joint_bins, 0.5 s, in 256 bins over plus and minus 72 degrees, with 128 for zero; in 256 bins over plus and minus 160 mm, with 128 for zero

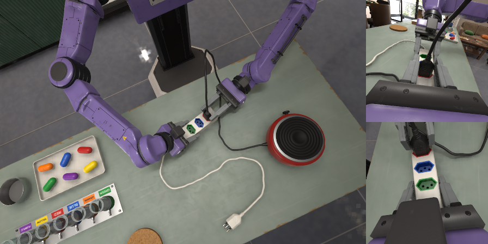R joints 70 43 106 72 92 94 70, 565 -156 831, -17 69 -71, 97 23 0, 52. L joints 80 34 76 93 34 -21 54, 546 -77 874, 24 -96 -13, -97 -25 1, 34. Torso joints 654. Camera 729 -184 1519, -28 2 -96, 41 91 -10

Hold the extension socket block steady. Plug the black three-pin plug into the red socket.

128 128 128 128 128 128 128 113 126 127 128 125 128 126 127 0 128
